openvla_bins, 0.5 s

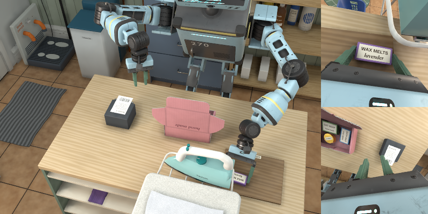R -89 -109 1630, 1 78 63, -96 17 -21, 34. L 318 291 1548, -26 96 11, -91 -28 30, 100. Base. Camera 1363, -4 -68 -73

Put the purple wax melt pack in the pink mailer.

128 128 128 128 128 128 80 138 93 124 128 128 128 227 128 128 128
